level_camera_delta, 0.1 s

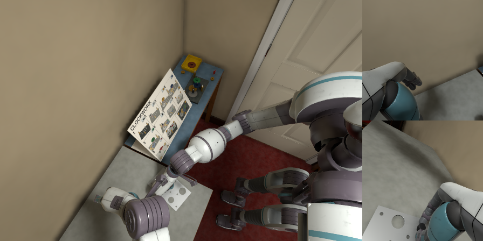R -69 1073 179, -1 100 -1, -84 -1 -55, 3, tips 21 41 153, 24 73 155, 9 55 84. L -176 748 84, 0 100 0, 96 0 -28, 119, tips 21 14 152, 30 -130 154, 6 -130 154. Base. Camera 1897, 2 88 48, 100 -2 0

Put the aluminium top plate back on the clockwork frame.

R500496500500500500497t501516495i502486495m500500497 L500500500t500500500i500500500m500500500 B500500500
